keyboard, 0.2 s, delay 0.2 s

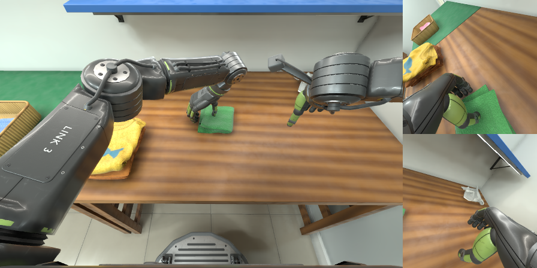R 262 335 338, 1 99 13, 64 -10 76, 60, tips 15 9 124, 21 84 125, 4 84 125, -12 85 122, -27 87 109. L 13 459 460, 18 98 8, 98 -17 -9, 48, tips 15 -15 124, 21 -78 125, 4 -78 125, -13 -79 122, -27 -81 110. Base. Head 0 52. Camera 487, 0 78 62, 100 0 0

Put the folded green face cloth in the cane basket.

L> f4
